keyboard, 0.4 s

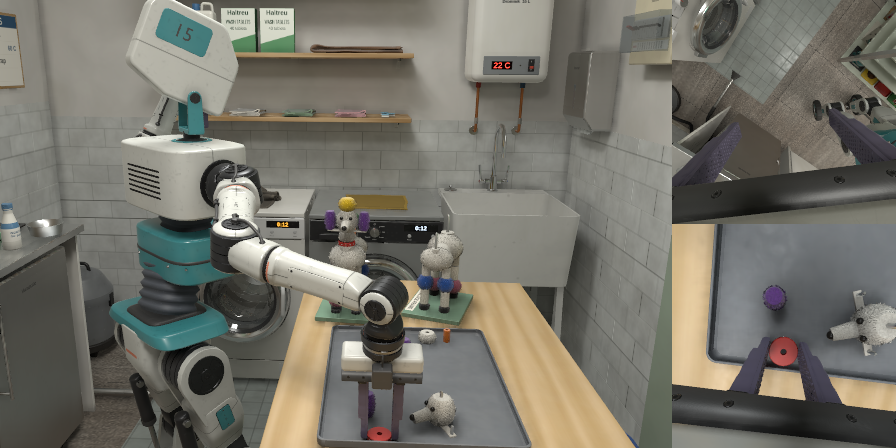R 79 599 893, 1 99 17, 100 0 -6, 41. L -484 184 2041, 0 100 0, 68 0 -73, 128. Base. Camera 621, 0 25 97, 100 -1 0

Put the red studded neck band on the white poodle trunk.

R> d2 r18 w7 x15
